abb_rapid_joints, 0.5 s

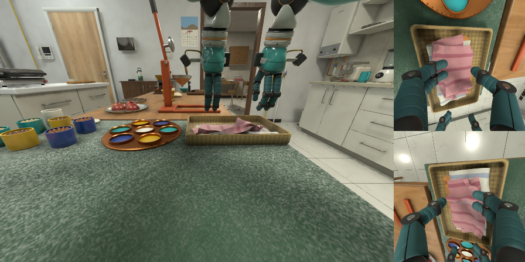R joints 106 63 -74 92 82 -80 -126, 614 -199 112, 26 -1 -96, -97 0 -26, 48, tips 0 -33 146, 12 32 147, -12 32 147. L joints 132 28 -104 72 -78 66 69, 605 -42 111, 26 0 -96, 96 -1 26, 42, tips 0 30 146, 12 -29 147, -12 -29 146. Torso joints 397. Base. Head 0 22. Camera 190 0 181, 93 0 -38, 0 -100 0
T_ROB_R: MoveAbsJ [106.2,63.3,-73.8,92.4,82.0,-79.8,-125.9], vmax, fine, tool0;
T_ROB_R: g_MoveTo 47.7;
T_ROB_R: Set_thumb [0.0,-32.8,145.8];
T_ROB_R: Set_index [11.5,32.0,146.9];
T_ROB_R: Set_middle [-11.5,32.0,146.8];
T_ROB_L: MoveAbsJ [131.7,28.4,-103.7,71.8,-78.1,65.8,68.5], vmax, fine, tool0;
T_ROB_L: g_MoveTo 42.1;
T_ROB_L: Set_thumb [0.0,29.9,145.6];
T_ROB_L: Set_index [11.5,-29.4,146.8];
T_ROB_L: Set_middle [-11.5,-29.3,146.5];
Set_torso [397.2];
Set_base [0.0,0.0,0.0];
Set_head [-0.1,22.0];

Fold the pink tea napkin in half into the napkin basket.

T_ROB_R: MoveAbsJ [105.9,59.9,-74.1,86.6,81.3,-78.9,-128.3], vmax, fine, tool0;
T_ROB_R: g_MoveTo 29.2;
T_ROB_R: Set_thumb [0.0,-23.4,145.9];
T_ROB_R: Set_index [11.5,22.8,146.9];
T_ROB_R: Set_middle [-11.5,22.7,146.8];
T_ROB_L: MoveAbsJ [129.9,27.2,-103.8,68.2,-78.4,65.2,66.3], vmax, fine, tool0;
T_ROB_L: g_MoveTo 23.0;
T_ROB_L: Set_thumb [0.0,17.6,143.6];
T_ROB_L: Set_index [11.5,-19.0,145.7];
T_ROB_L: Set_middle [-11.5,-20.1,145.5];
Set_base [0.0,0.1,0.0];
Set_head [0.0,21.9];
